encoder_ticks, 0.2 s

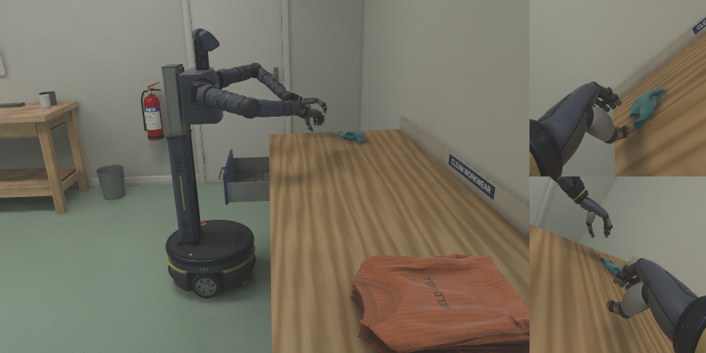R joints 82 43 -94 90 107 -20 -26, 625 -61 944, 23 37 -90, 50 75 43, 36, tips 15 21 124, 21 72 125, 4 72 125, -13 73 121, -28 74 109. L joints 99 50 -124 101 -6 -39 112, 684 232 947, 58 -8 -81, -80 12 -58, 44, tips 15 -17 124, 21 -76 125, 4 -76 125, -12 -77 122, -28 -79 109. Torso joints 665. Base. Camera 479 -2319 1490, -5 94 -34, 100 4 -4
2978,2535,980,3078,3265,1824,1757,36,15,21,124,21,72,125,4,72,125,-13,73,121,-28,74,109,3174,2619,636,3194,1982,1609,3327,44,15,-17,124,21,-76,125,4,-76,125,-12,-77,122,-28,-79,109,665,0,0,2048

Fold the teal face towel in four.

2979,2535,980,3078,3265,1824,1757,36,15,21,124,21,72,125,4,72,125,-13,73,121,-28,75,109,3171,2617,638,3188,1980,1613,3328,40,15,-20,124,21,-74,125,4,-75,125,-12,-75,122,-28,-77,109,665,0,0,2048
